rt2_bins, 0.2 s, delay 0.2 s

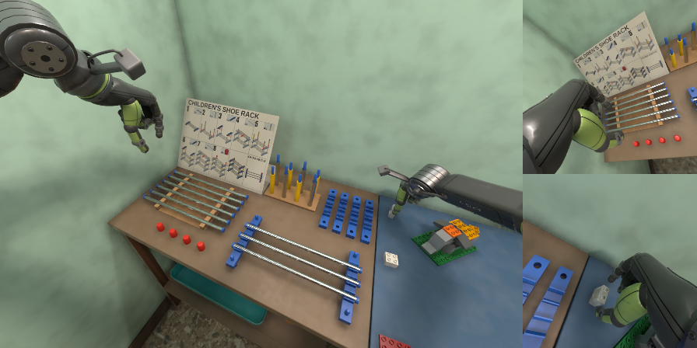R 656 -359 54, -1 0 -100, 91 -41 -1, 30, tips 15 16 125, 15 78 125, 6 43 74, -10 40 66, -22 39 60. L 454 310 364, 0 0 -100, -100 1 0, 25, tips 15 -19 125, 15 -75 125, 6 -44 74, -10 -40 67, -21 -39 59. Base. Camera 107 14 599, 75 13 -65, 17 -99 0

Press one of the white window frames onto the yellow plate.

0 128 128 124 128 128 128 176 128 128 128 128 128 128 128 128 128 128 128 128 128 128 128 128 128 128 128 128 128 188 128 128 128 128 128 128 128 128 128 128 128 128 128 128 128 128 128 128
